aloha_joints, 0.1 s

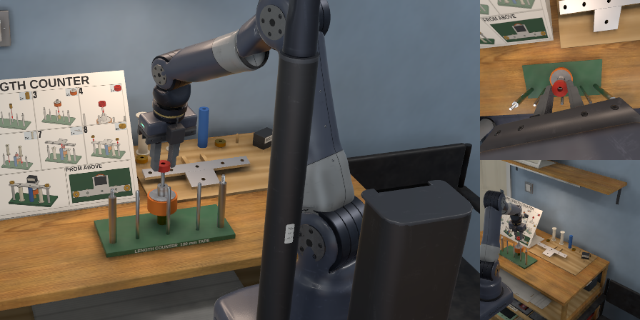R joints -25 26 91 -3 53 14, 475 182 1021, 17 3 -99, 21 -98 0, 28. Torso joints 525. Base. Camera -951 588 1805, 82 -33 -46, -35 -94 6
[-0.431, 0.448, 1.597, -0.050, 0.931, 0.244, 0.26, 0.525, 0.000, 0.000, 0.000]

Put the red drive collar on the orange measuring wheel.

[-0.432, 0.477, 1.623, -0.052, 0.876, 0.249, 0.00, 0.525, 0.000, 0.000, 0.000]
